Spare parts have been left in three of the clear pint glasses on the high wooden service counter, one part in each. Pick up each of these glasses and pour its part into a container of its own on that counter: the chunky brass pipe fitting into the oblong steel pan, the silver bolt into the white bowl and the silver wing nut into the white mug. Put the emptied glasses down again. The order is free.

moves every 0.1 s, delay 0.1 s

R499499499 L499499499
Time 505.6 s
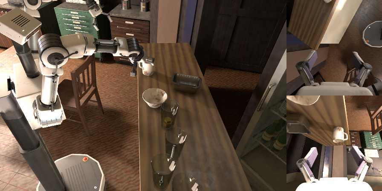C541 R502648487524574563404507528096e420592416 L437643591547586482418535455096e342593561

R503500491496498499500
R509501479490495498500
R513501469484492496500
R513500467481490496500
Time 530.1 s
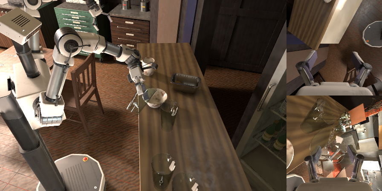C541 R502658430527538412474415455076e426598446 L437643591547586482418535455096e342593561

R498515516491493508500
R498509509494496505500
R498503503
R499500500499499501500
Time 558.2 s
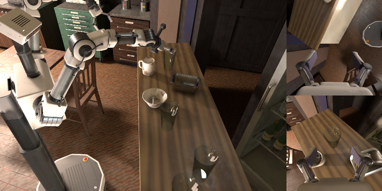C541 R531646518545562565582500443096e437604446 L437643591547586482418535455096e342593561

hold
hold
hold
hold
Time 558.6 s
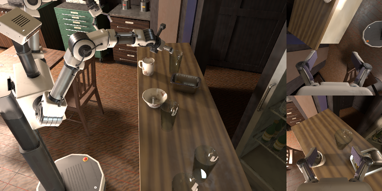C541 R531646518545562565582500443096e437604446 L437643591547586482418535455096e342593561

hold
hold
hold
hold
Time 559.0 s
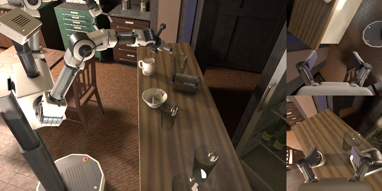C541 R531646518545562565582500443096e437604446 L437643591547586482418535455096e342593561

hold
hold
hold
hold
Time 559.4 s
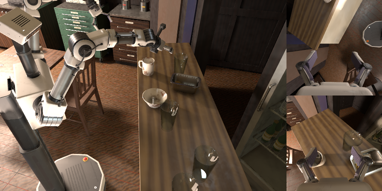C541 R531646518545562565582500443096e437604446 L437643591547586482418535455096e342593561

hold
hold
hold
hold
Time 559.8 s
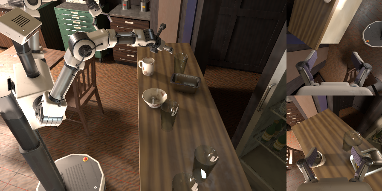C541 R531646518545562565582500443096e437604446 L437643591547586482418535455096e342593561

done
